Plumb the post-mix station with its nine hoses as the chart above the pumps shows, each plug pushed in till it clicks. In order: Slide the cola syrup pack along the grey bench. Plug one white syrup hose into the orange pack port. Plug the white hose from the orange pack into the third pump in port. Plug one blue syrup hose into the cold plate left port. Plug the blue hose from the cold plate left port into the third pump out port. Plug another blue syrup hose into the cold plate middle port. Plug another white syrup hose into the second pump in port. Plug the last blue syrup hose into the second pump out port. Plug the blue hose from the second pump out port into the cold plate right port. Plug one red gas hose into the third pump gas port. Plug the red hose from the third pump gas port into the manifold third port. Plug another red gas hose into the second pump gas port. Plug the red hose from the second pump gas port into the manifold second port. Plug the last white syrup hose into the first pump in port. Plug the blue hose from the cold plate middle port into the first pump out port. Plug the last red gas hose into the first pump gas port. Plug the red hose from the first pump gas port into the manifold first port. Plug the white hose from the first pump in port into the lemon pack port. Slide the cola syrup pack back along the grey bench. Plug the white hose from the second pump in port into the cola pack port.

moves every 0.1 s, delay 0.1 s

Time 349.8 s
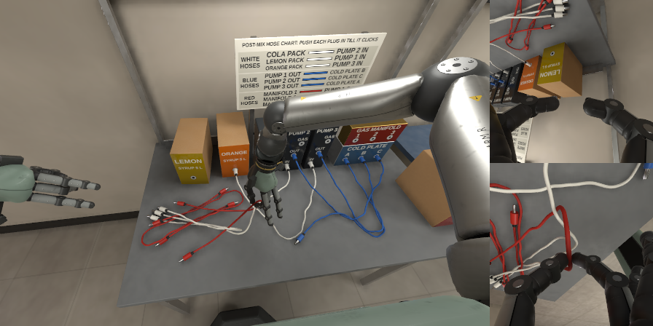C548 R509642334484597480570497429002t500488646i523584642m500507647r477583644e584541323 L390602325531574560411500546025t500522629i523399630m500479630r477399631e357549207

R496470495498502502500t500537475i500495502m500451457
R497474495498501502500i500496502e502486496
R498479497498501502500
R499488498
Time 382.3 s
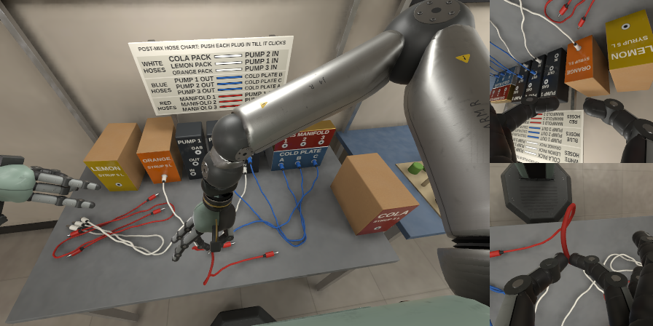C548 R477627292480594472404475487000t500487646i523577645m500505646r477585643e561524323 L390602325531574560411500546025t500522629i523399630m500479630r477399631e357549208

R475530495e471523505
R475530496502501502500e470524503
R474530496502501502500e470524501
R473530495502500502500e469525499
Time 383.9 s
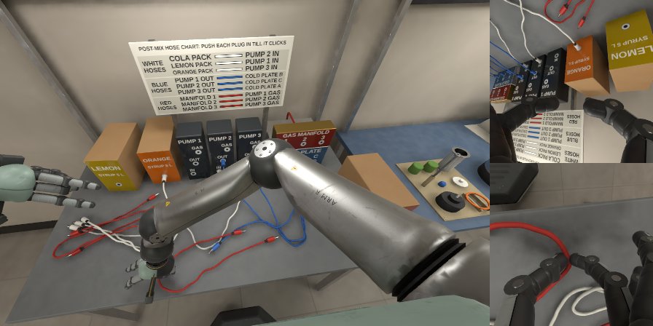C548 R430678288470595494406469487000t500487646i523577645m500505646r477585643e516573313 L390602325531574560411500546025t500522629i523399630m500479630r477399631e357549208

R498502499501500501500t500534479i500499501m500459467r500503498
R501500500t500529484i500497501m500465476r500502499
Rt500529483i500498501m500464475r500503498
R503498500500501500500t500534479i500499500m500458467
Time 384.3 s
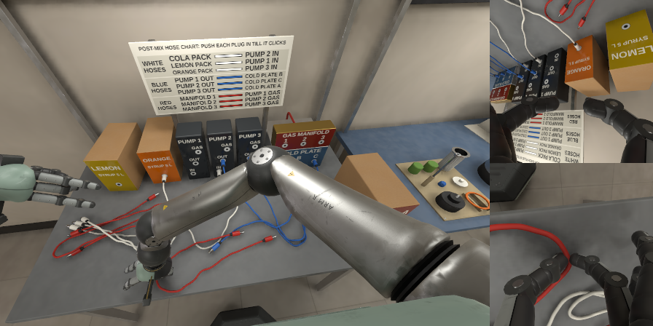C548 R429679288469595495406469487001t500487646i523576646m500505646r477585643e514577311 L390602325531574560411500546025t500522629i523399630m500479630r477399631e357549208

R508491501500502499500t500537476i500502499m500455462r500503498e506501503
R515481502499503497500t500536476e512500507
R521474503498504496500t500531481i500499501m500461471r500502499
R523471503497505495500t500526486i500496502m500468479r500501500
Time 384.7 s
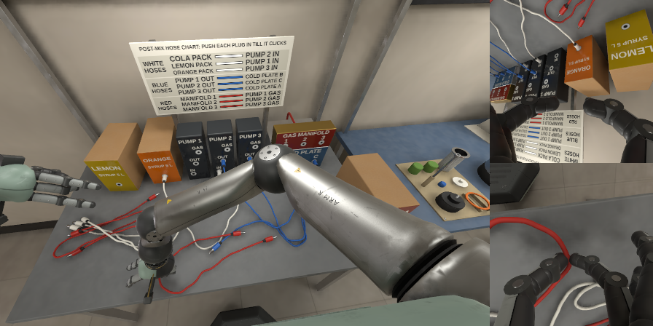C548 R433674289472596495405472490000t500487646i523576645m500505646r477585642e518577313 L390603325531574560411500546025t500522629i523399630m500479630r477399631e358549208

R522470503497505495500i500498501r500501499
R523470502497505495500t500530483i500501500m500464474r500502499
R523470502497505495500t500533480m500460469r500503498
R523469503497505495500t500536477i500503499m500457464e510476509
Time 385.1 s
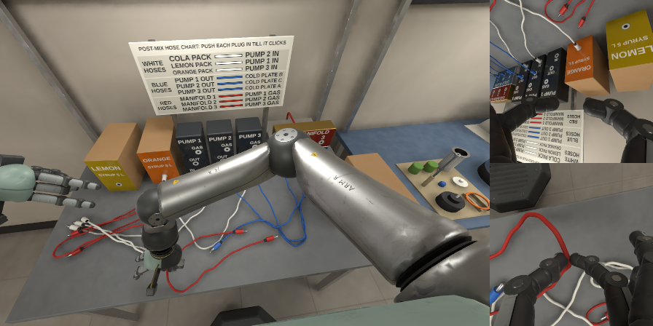C548 R443662290478597493402478499001t500487646i523575646m500505646r477584643e524571318 L390602325531574560411500546025t500522629i523399630m500479630r477399631e357549208

R524470503497504495500t500538474m500454459e509475508
R524470503497505494500e510476507
R523471503497505495500r500504498e509471506
R523470503497506495500m500454460e510462506
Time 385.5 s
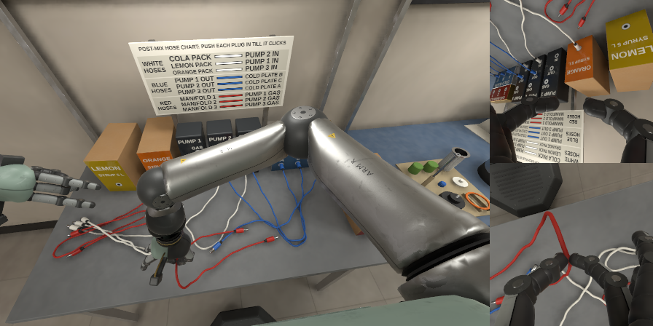C548 R453649291485598490401485507000t500487646i523577646m500505646r477585643e529561322 L390603325531574560411500546025t500522629i523399630m500479630r477399631e357549208

R524470503496506495500t500536476m500456463e513462505
R525471503496506495500t500531481i500499500m500462472r500500499e515466503
R524470503496507496500t500534479m500459468r500499501e517471502
R524471502496508496500t500537476i500500499m500456463r500497502e519479502
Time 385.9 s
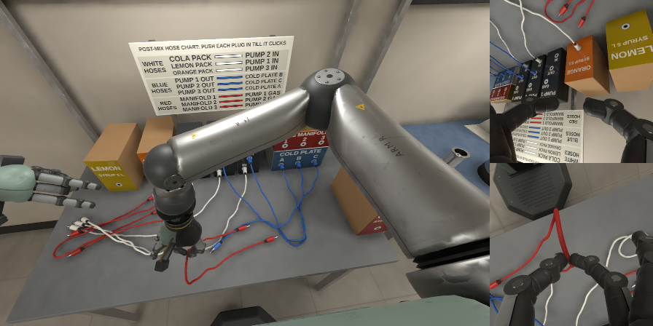C548 R463636293490599486402492516000t500487646i523576646m500505646r477587641e536545324 L390602325531574560411500546025t500522629i523399630m500479630r477399631e357549208

R524470503495509496500t500538474m500454460r500496502e522473501
R525471504495509496500t500535477i500501500m500457465r500501500e522472499
R525471504496508496500t500535478m500458466
R524471502495508496500t500535477m500457465
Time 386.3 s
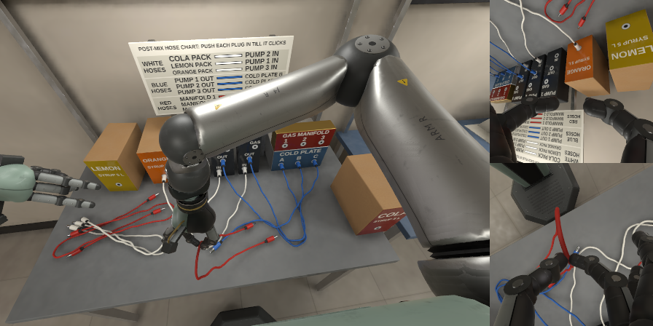C548 R473624294493598481404499529000t500487646i523577645m500505646r477583644e546534324 L390602325531574560411500546025t500522629i523399630m500479630r477399631e357549208

R525471503495509496500t500535478m500458466e524477496
R525471503495509496500t500535477m500457465e524472493
R524470502496509496500t500535478m500458466
R524471502496508497500t500530483i500499500m500464475r500501499
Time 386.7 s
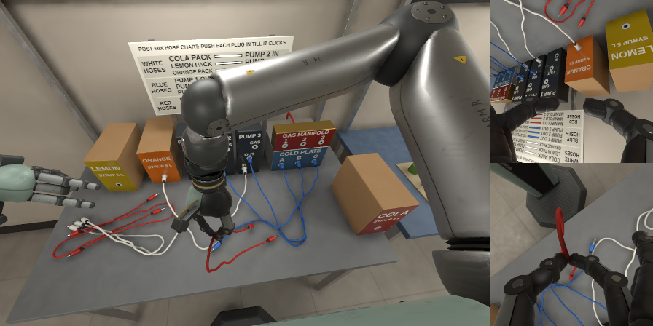C548 R483611296496597475409507541000t500487646i523577646m500505646r477587641e557525323 L390602325531574560411500546025t500522629i523399630m500479630r477399631e357549208

R524471503495508497500t500526486m500468480e525478490
R524471503495509496500t500530483m500464475e523475488
R523469501495508496500t500529484m500465476e522481489
R522469500495508497500t500524488i500499500m500472483r500503498e522486490
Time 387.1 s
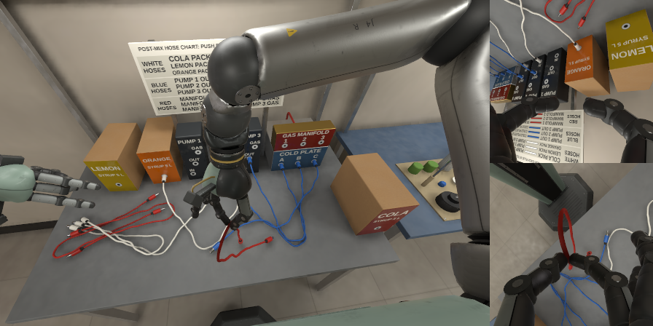C548 R493599297497595469416514552000t500487646i523576646m500505646r477584643e568516319 L390602325531574560411500546025t500522629i523399630m500479630r477399631e357549208

R522469500496508497500t500527486i500501500m500468480r500504497e522481485
R521469500496508497500t500530483m500464475r500505497e520479483
R520469499495507498500t500525487i500499500m500470482r500504497e519484485
R519469498495507498500i500499500e518483484
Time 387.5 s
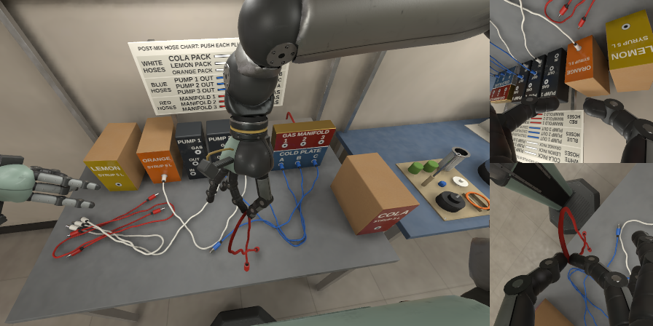C548 R502585297496593463423521560001t500487646i523577646m500505646r477584643e579508313 L390602325531574560411500546025t500522629i523399630m500479630r477399631e357549208

R516474498496506498500t500522490m500475486r500503498e513482483
R512480498497504499500i500502500e509486486
R507488499t500525487i500502499m500470482r500505497e504493493
Rt500529484m500466477
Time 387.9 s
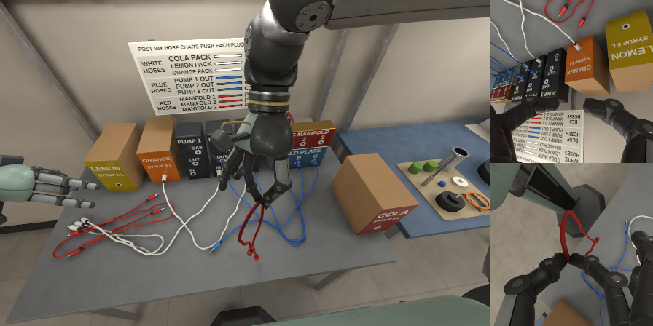C548 R508575297495591459428525565001t500486647i523577646m500505646r477584643e586502306 L390602325531574560411500546025t500522629i523399630m500479630r477399631e357549208

Rt500532481m500462472
Rt500535478m500458467
Rt500537475m500455462
Rt500539474m500454460
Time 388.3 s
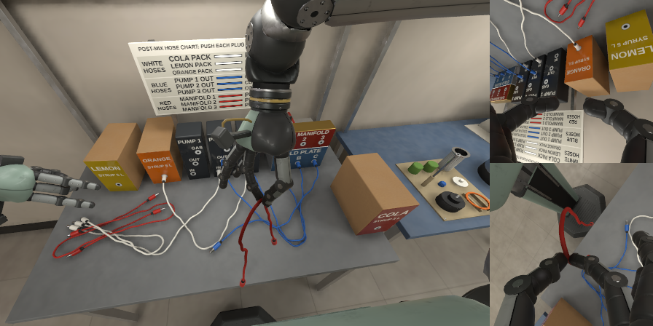C548 R508575297495591458428526565000t500487646i523577645m500505646r477588641e586502305 L390603325531574559411500546025t500522629i523399630m500479630r477399631e357549208

hold
hold
hold
hold
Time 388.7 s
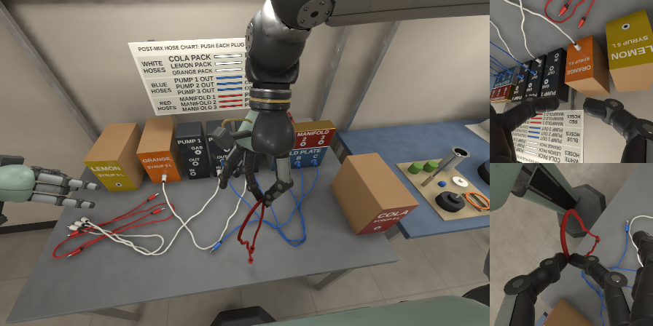C548 R508575297495591458428526565000t500487646i523577645m500504646r477588641e586502306 L390602325531574560411500546025t500522629i523399630m500479630r477399631e357549208

hold
hold
hold
hold
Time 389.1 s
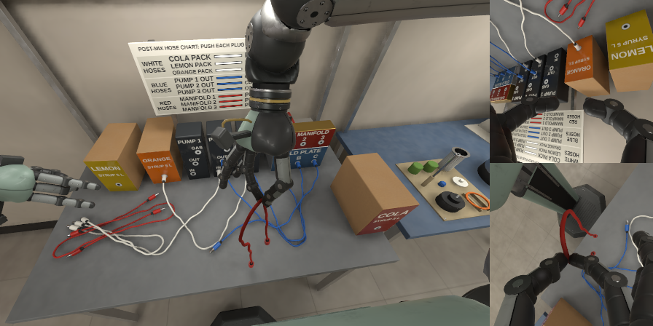C548 R508575297495591458428526565000t500487646i523577645m500504646r477588641e586502305 L390602325531574560411500546025t500522629i523399630m500479630r477399631e357549208

hold
hold
hold
hold
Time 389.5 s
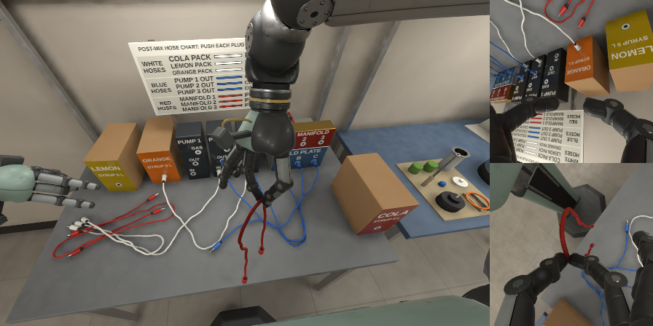C548 R508575297495591458428526565000t500487646i523577645m500504646r477588641e586502305 L390602325531574560411500546025t500522629i523399630m500479630r477399631e357549208

hold
hold
hold
hold
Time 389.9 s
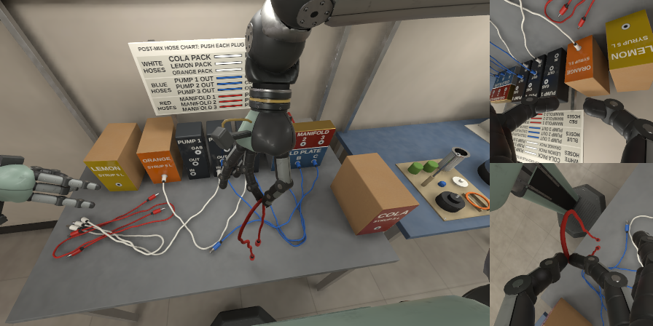C548 R508575297495591458428526565000t500487646i523577645m500504646r477588641e586502305 L390602325531574560411500546025t500522629i523399630m500479630r477399631e357549208

hold
hold
hold
hold
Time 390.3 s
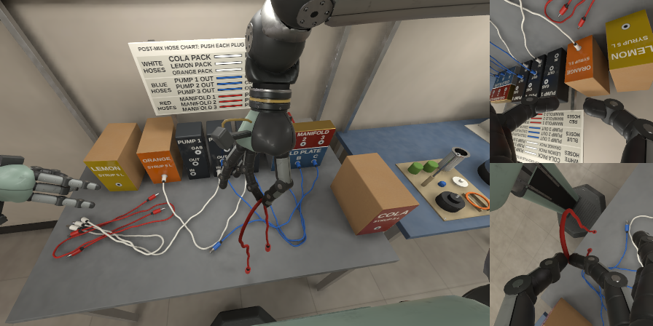C548 R508575297495591458428526565000t500487646i523577645m500504646r477588641e586502305 L390602325531574560411500546025t500522629i523399630m500479630r477399631e357549208

hold
hold
hold
hold
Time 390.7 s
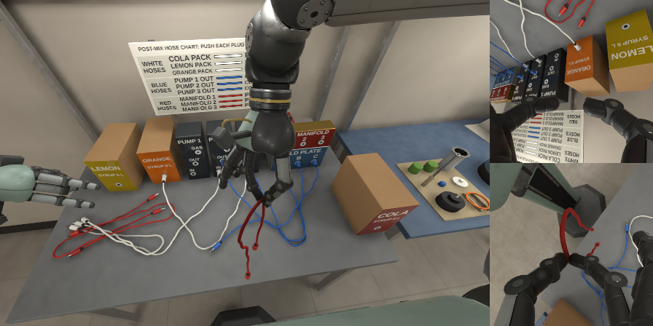C548 R508575297495591458428526565000t500487646i523577645m500504646r477588641e586502305 L390602325531574560411500546025t500522629i523399630m500479630r477399631e357549208

hold
hold
hold
hold
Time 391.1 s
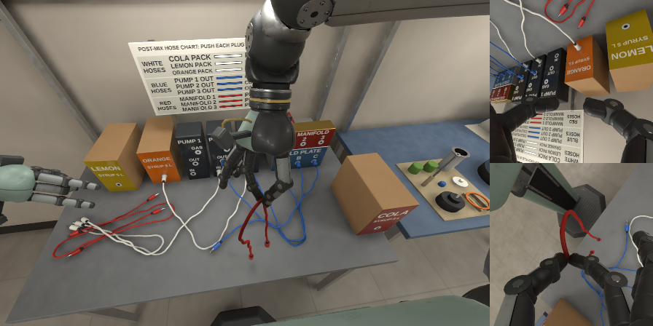C548 R508575297495591458428526565000t500487646i523577645m500504646r477588641e586502305 L390602325531574560411500546025t500522629i523399630m500479630r477399631e357549208

hold
hold
hold
hold
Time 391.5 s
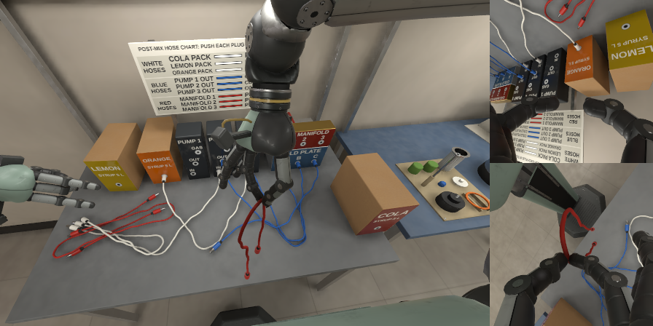C548 R508575297495591458428526565000t500487646i523577645m500504646r477588641e586502305 L390602325531574560411500546025t500522629i523399630m500479630r477399631e357549208

hold
hold
hold
hold
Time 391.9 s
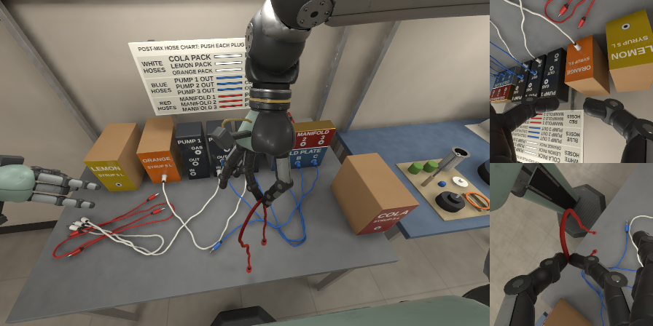C548 R508575297495591458428526565000t500487646i523577645m500504646r477588641e586502305 L390602325531574560411500546025t500522629i523399630m500479630r477399631e357549208

hold
hold
hold
hold
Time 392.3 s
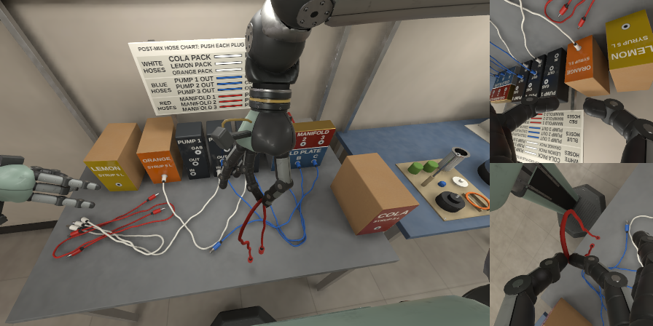C548 R508575297495591458428526565000t500487646i523577645m500504646r477588641e586502305 L390602325531574560411500546025t500522629i523399630m500479630r477399631e357549208

hold
hold
hold
hold
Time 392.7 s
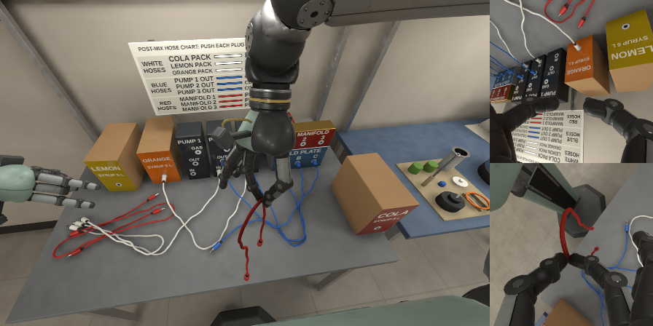C548 R508575297495591458428526565000t500487646i523577645m500504646r477588641e586502305 L390602325531574560411500546025t500522629i523399630m500479630r477399631e357549208

hold
hold
hold
hold
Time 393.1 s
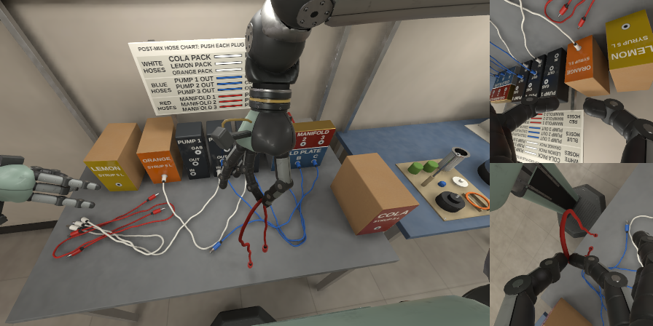C548 R508575297495591458428526565000t500487646i523577645m500504646r477588641e586502305 L390602325531574560411500546025t500522629i523399630m500479630r477399631e357549208

hold
hold
hold
hold
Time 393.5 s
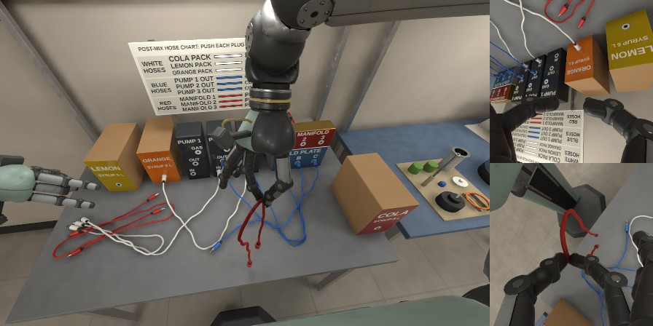C548 R508575297495591458428526565000t500487646i523577645m500504646r477588641e586502305 L390602325531574560411500546025t500522629i523399630m500479630r477399631e357549208

hold
hold
hold
hold
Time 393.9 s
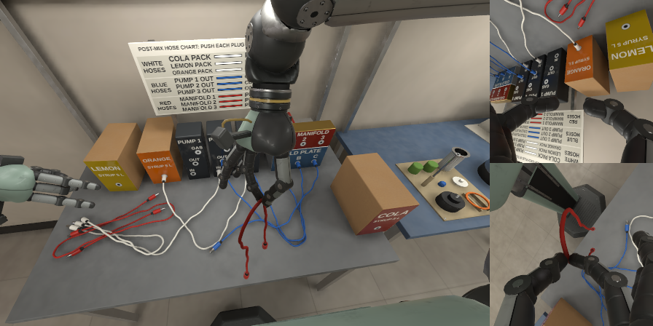C548 R508575297495591458428526565000t500487646i523577645m500504646r477588641e586502305 L390602325531574560411500546025t500522629i523399630m500479630r477399631e357549208

hold
hold
hold
hold
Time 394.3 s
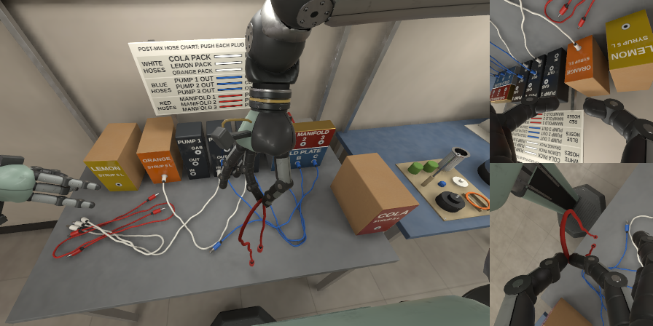C548 R508575297495591458428526565000t500487646i523577645m500504646r477588641e586502305 L390602325531574560411500546025t500522629i523399630m500479630r477399631e357549208

hold
hold
hold
hold
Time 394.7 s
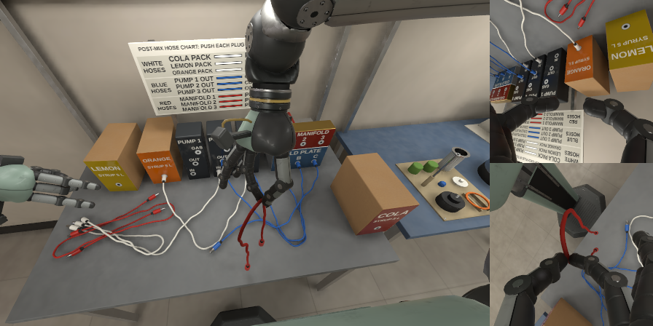C548 R508575297495591458428526565000t500487646i523577645m500504646r477588641e586502305 L390602325531574560411500546025t500522629i523399630m500479630r477399631e357549208

hold
hold
hold
hold
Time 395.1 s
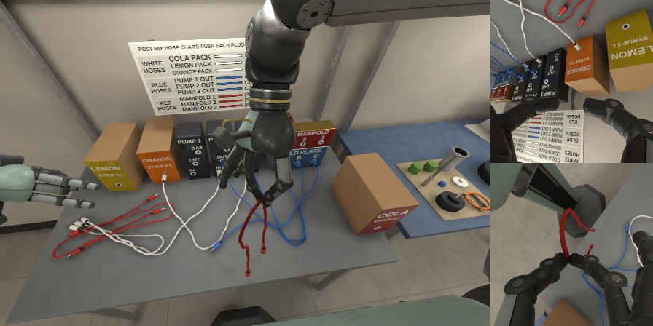C548 R508575297495591458428526565000t500487646i523577645m500504646r477588641e586502305 L390602325531574560411500546025t500522629i523399630m500479630r477399631e357549208

hold
hold
hold
hold
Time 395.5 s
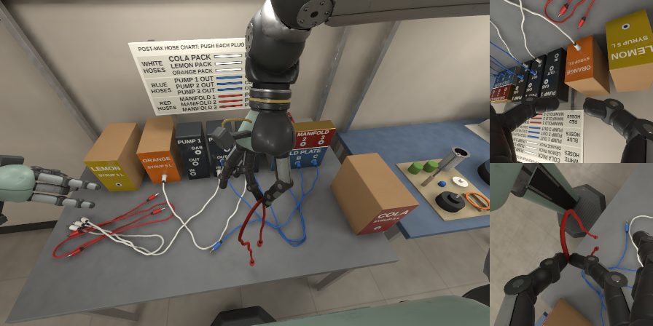C548 R508575297495591458428526565000t500487646i523577645m500504646r477588641e586502305 L390602325531574560411500546025t500522629i523399630m500479630r477399631e357549208

hold
hold
hold
hold
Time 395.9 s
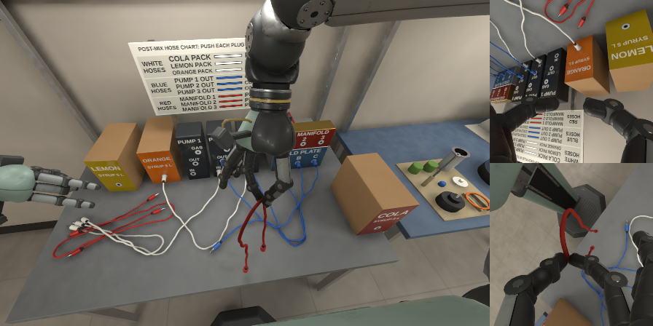C548 R508575297495591458428526565000t500487646i523577645m500504646r477588641e586502305 L390602325531574560411500546025t500522629i523399630m500479630r477399631e357549208

hold
hold
hold
hold
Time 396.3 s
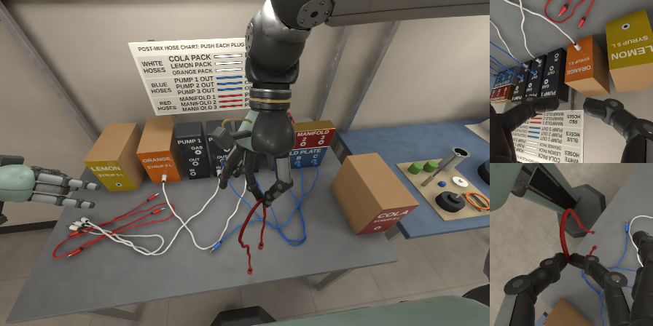C548 R508575297495591458428526565000t500487646i523577645m500504646r477588641e586502305 L390602325531574560411500546025t500522629i523399630m500479630r477399631e357549208

hold
hold
hold
hold
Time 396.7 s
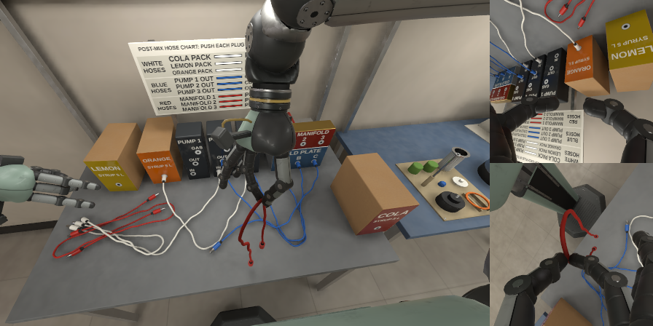C548 R508575297495591458428526565000t500487646i523577645m500504646r477588641e586502305 L390602325531574560411500546025t500522629i523399630m500479630r477399631e357549208

hold
hold
hold
hold
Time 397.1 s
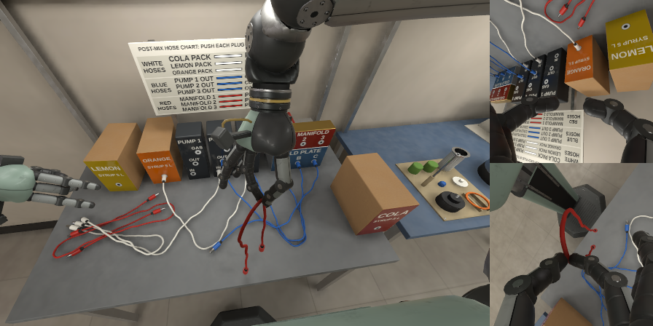C548 R508575297495591458428526565000t500487646i523577645m500504646r477588641e586502305 L390602325531574560411500546025t500522629i523399630m500479630r477399631e357549208

hold
hold
hold
hold
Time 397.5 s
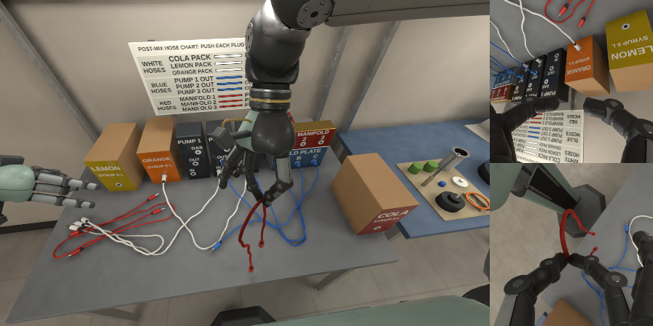C548 R508575297495591458428526565000t500487646i523577645m500504646r477588641e586502305 L390602325531574560411500546025t500522629i523399630m500479630r477399631e357549208

hold
hold
hold
hold
